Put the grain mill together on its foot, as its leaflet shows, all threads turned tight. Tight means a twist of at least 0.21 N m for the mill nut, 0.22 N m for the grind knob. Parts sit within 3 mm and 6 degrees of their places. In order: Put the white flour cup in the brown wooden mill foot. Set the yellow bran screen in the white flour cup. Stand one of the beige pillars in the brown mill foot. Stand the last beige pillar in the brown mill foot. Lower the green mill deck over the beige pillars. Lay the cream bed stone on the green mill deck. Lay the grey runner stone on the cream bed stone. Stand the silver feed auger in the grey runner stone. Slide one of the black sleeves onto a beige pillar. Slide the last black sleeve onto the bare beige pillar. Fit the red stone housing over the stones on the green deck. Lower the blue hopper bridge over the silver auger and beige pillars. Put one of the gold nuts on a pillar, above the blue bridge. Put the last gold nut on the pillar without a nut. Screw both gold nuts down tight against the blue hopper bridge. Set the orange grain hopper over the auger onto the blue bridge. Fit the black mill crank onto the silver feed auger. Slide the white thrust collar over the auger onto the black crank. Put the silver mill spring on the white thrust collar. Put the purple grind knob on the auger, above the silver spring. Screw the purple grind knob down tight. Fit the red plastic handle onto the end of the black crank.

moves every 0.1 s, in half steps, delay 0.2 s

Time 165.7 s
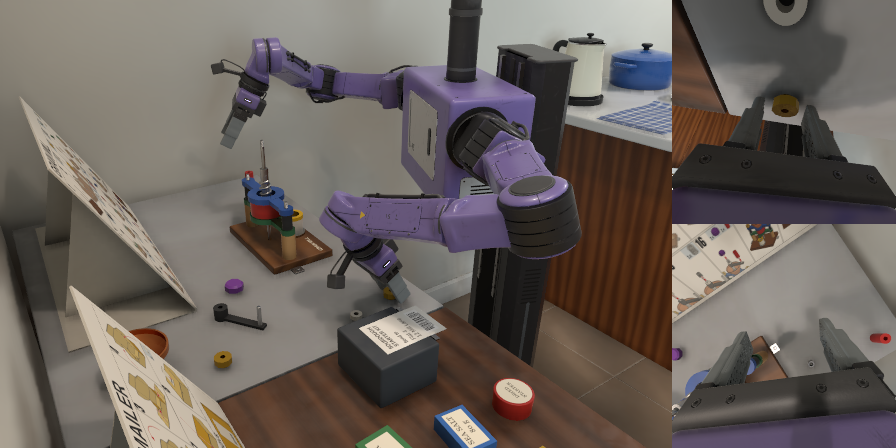C526 R433599576450586491484501599082e490583653 L527648484543586527446501584047e566576418

L500500500500500500460
L500500500500500500490
L500500500500500500490
L500500500500500500490
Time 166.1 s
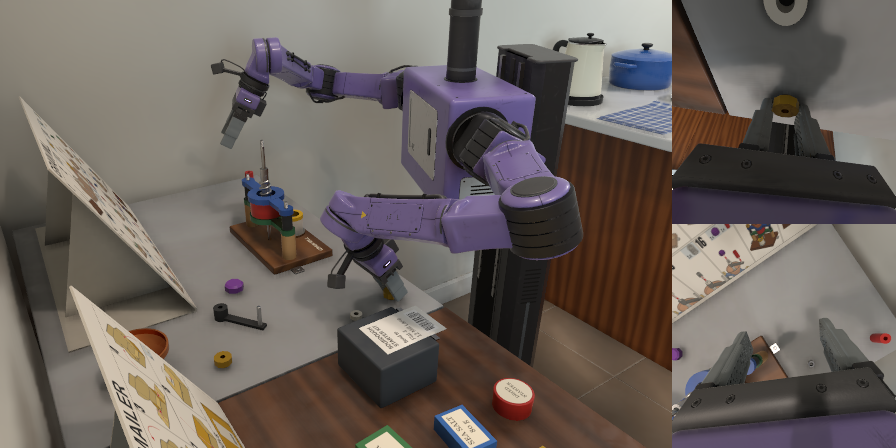C526 R433599576450586491484501599082e490583653 L527648484542587527446500584029e566577418

hold
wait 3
R499516518502524488491 L500474500
R500532535503548477481e491484489 L499446503500498500500
R500546550501570467500e489476485 L497410503500496500500e513498501
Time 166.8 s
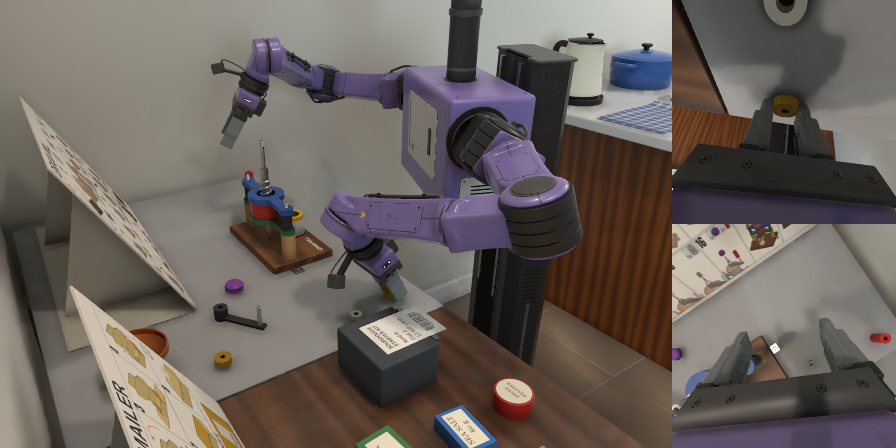C526 R433599576450586491484501599081e490583653 L527648484542587527446500584029e566577418

R501550554498578464489e493476488 L494388507500492500500e520500502
R501550554493582464500e498476494 L493372509500488500500e516492502
R503552553489584465490e500482500 L492366512500486500500e508494499
R503550551484584468500e505490507 L492360512501486497500e497470503
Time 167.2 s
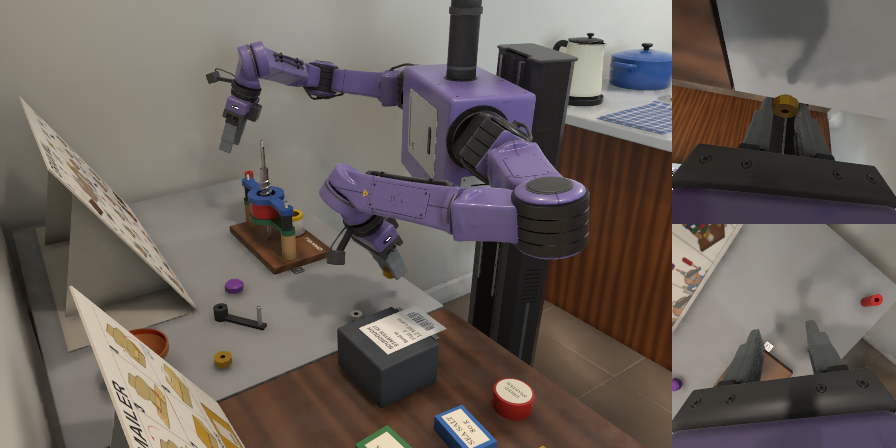C526 R433606583467594507522500598052e489579651 L527633485541587528443500582029e569577418

R502550549480582469490 L492360512501486497500
R500548546477582471500 L491358510501486497500
R500546541476576474500 L490360513501486497500
R499532529482554484500 L490360513501484497500
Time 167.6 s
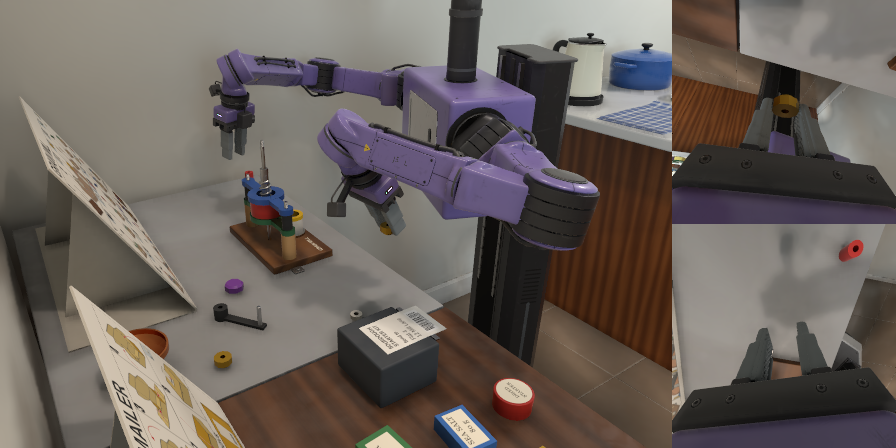C526 R433615592489599509565500576032e489577652 L525611487538587531437500577029e570574418

R499516513490530491500 L488360514501484497500
L481364521501484497500
L469372533502484499500
L448394555500482500500
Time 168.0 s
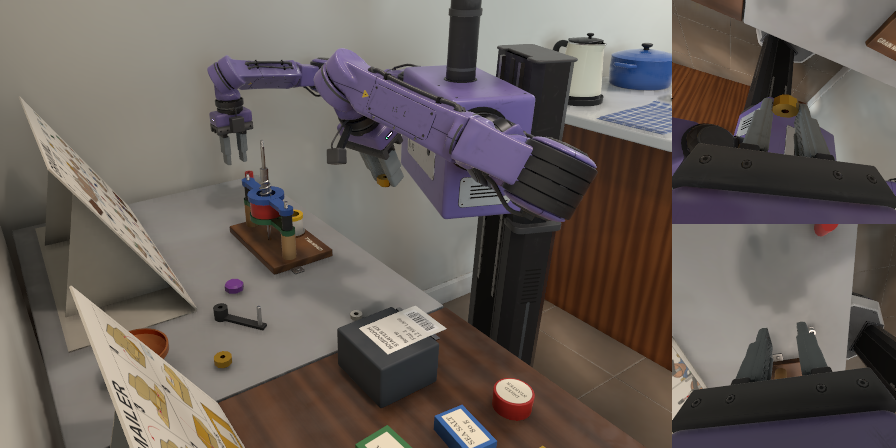C526 R433620596500600500584499554032e491578655 L523588489535587535430500571029e568564419

L428418575500480500500
R499500503 L411450593500482500500e421416554
Re501508502 L403474598502482499500
L400492602503484501500
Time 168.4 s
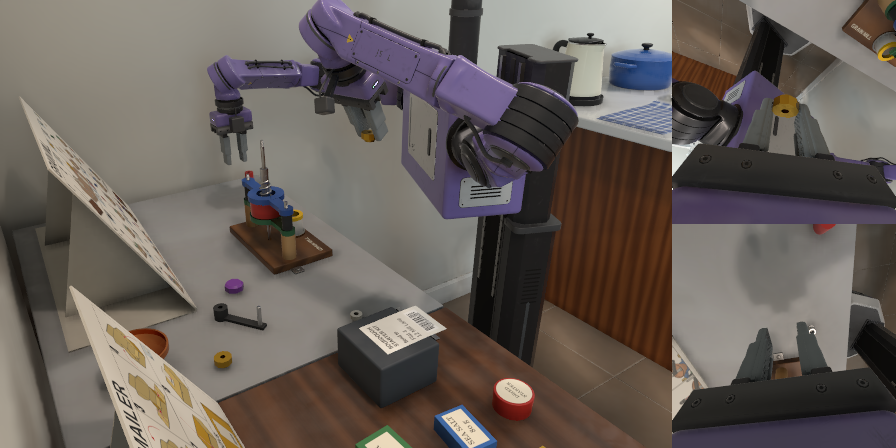C526 R433620596500600500585499553032e491578655 L515571497532587537423501564029e561549425

L398498603503484501500
L398500603501484502500
L398500603501482502500
L397500603502482504500
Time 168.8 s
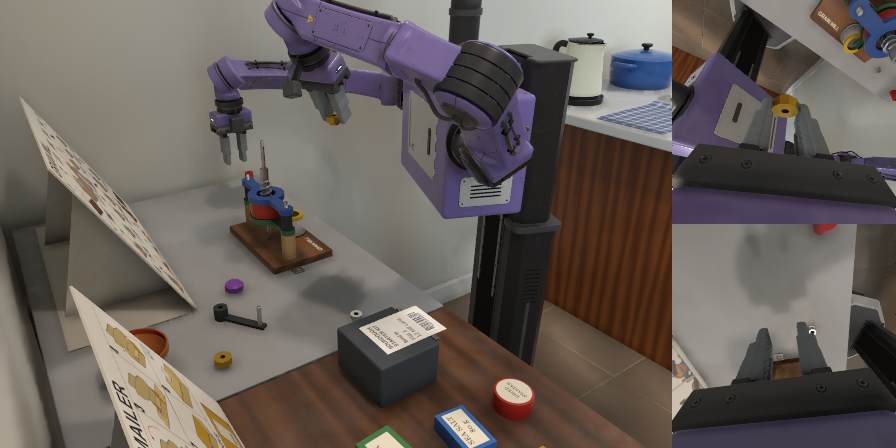C526 R433620596500600500584499554032e491579655 L499569514530587540418501557029e546538436

L397500603503482503500
L398502603503484501500
L398502603503484501500
L399504605501484502500
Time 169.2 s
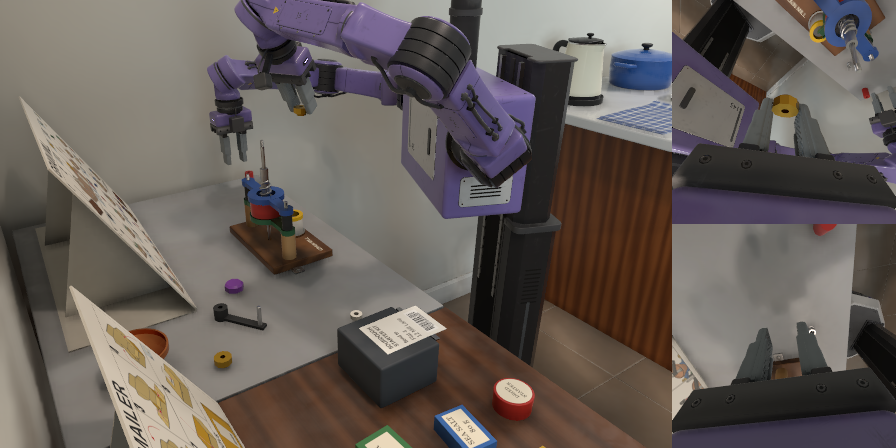C526 R433620596500600500584499554032e491579655 L482569531525587543413501549029e533532450

L398508603501482502500
L403524598501482502500
L409546592501480502500
L422578577501480502500
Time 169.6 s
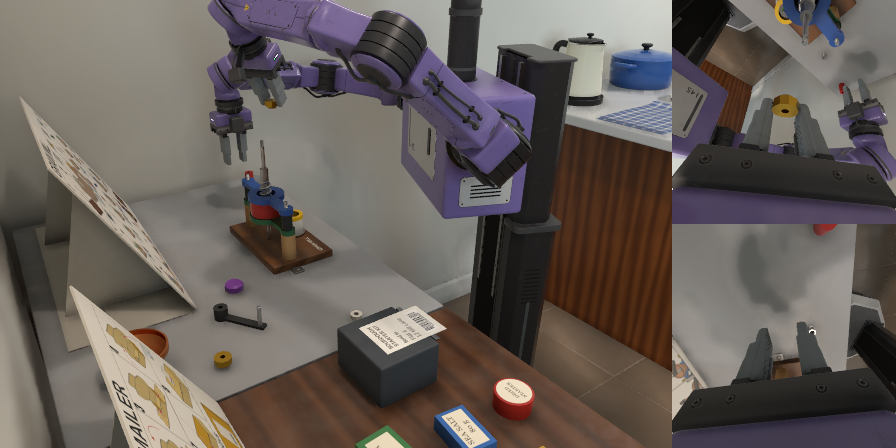C526 R433620596500600500584499554032e491579655 L465569547522587545409501542029e520532468

L438604559501480502500e457546542
L457624541501482502500
L470630526501484502500
L481626517501486502500
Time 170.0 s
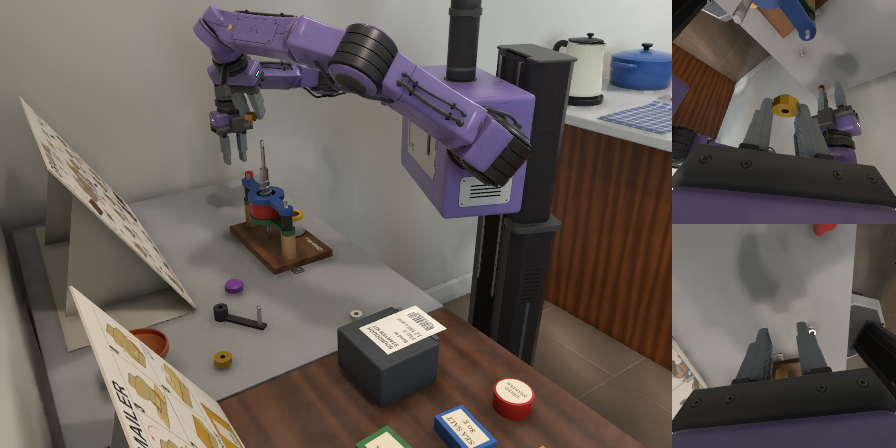C526 R433620596500600500584500554032e491579655 L453582560517587547405501532029e511538482

L487612514501486502500
L490592511501488502500
L491570508
L495542504
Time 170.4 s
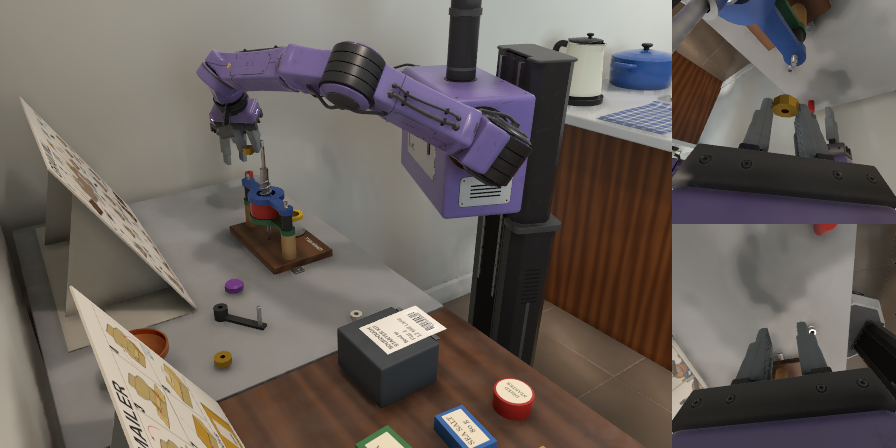C526 R433620596500600500584499554032e491579655 L450602563513587548403501524029e507544482

hold
hold
L500500500500498500500
hold
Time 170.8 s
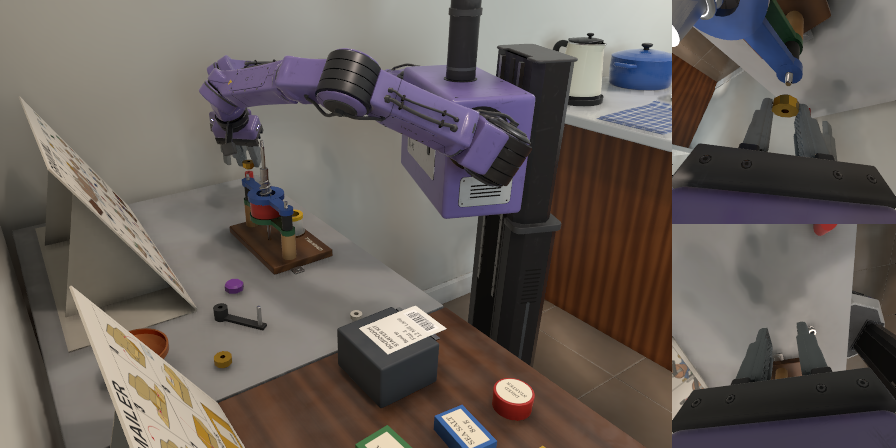C526 R433620596500600500584499554032e491579655 L449609564511587549402500522029e506547483

hold
L498502490
L498504479501500502500
L497506473
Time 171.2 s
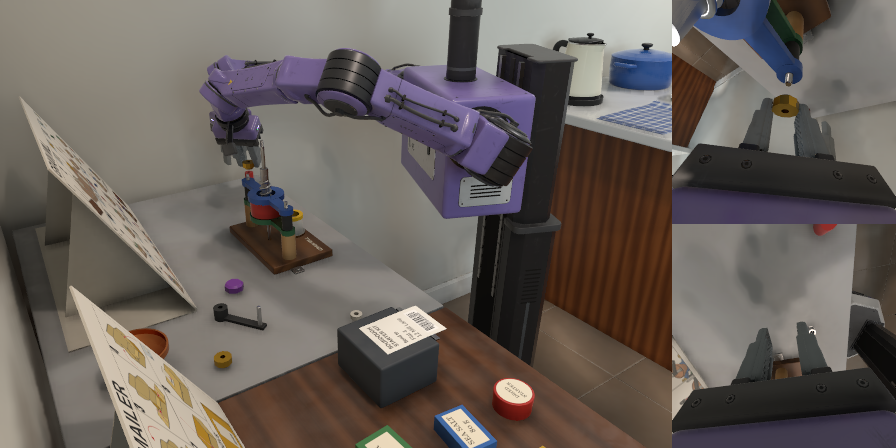C526 R433620596500600500584499554032e491579655 L449609564511587549402500521029e506547483

L498504475
hold
L499500492
hold
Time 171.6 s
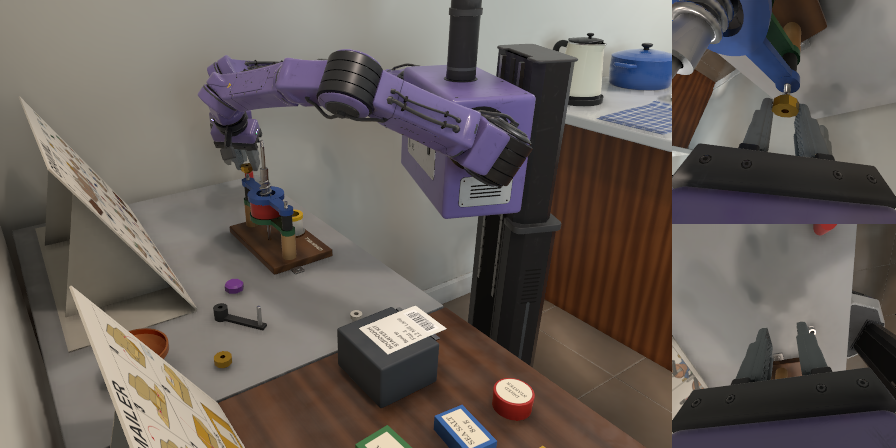C526 R433620596500600500584499554032e491579655 L448610560510586549402499521029e506547480

hold
L502502499
L502506499499502498500
L502512499
L500514500
L500514500
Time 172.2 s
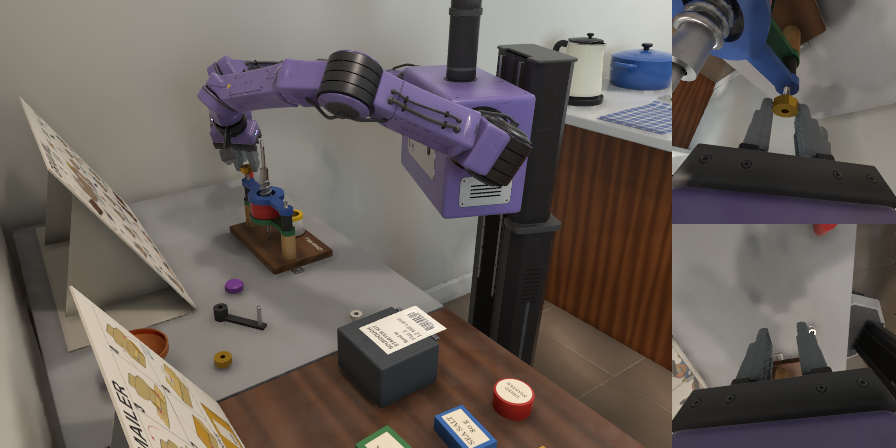C526 R433620596500600500584499554032e491579655 L448610559510587549402500521029e506547479

L500500500
hold
hold
hold
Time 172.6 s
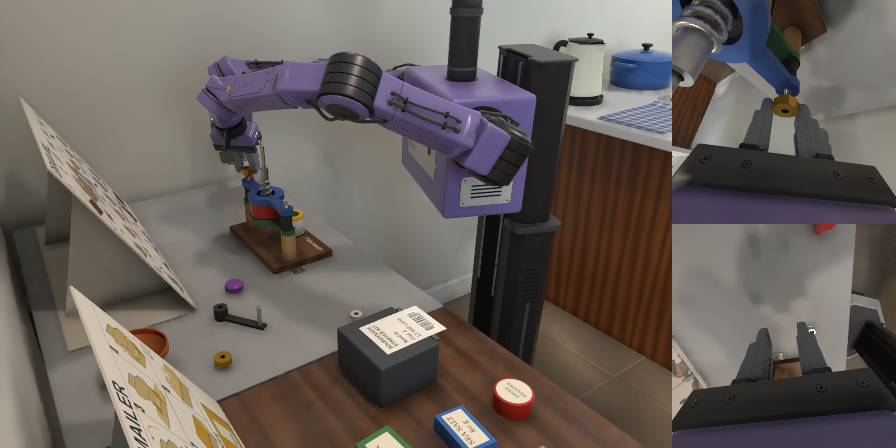C526 R434620596500600500584500554032e491579655 L448611559511586549402500522029e506547479

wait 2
L497502499
L497504499501500502500
L498504496
L501504497
